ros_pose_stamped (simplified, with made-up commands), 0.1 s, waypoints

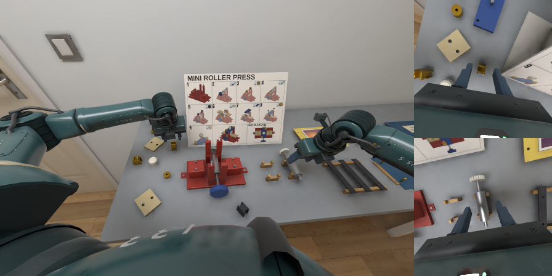R 522 -173 78, 26 14 -95, 44 -90 -1, 54. L 482 306 67, 29 20 -94, 53 -85 -2, 47. Base. Camera 107 27 497, 68 23 -70, 32 -95 0
right_pose: {position: {x: 0.5220, y: -0.1728, z: 0.0775}, orientation: {x: -0.963, y: -0.222, z: -0.145, w: 0.037}}
right_gripper: {position: 0.0542}
left_pose: {position: {x: 0.4823, y: 0.3061, z: 0.0667}, orientation: {x: -0.947, y: -0.269, z: -0.168, w: 0.057}}
left_gripper: {position: 0.0467}
base: {forward: 0.0000, left: 0.0000, turn_left: 0.000}

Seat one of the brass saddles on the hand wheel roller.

right_pose: {position: {x: 0.5217, y: -0.1721, z: 0.0769}, orientation: {x: -0.963, y: -0.224, z: -0.145, w: 0.037}}
left_pose: {position: {x: 0.4785, y: 0.3048, z: 0.0287}, orientation: {x: -0.954, y: -0.239, z: -0.175, w: 0.048}}
left_gripper: {position: 0.0388}
base: {forward: -0.0002, left: -0.0003, turn_left: 0.000}
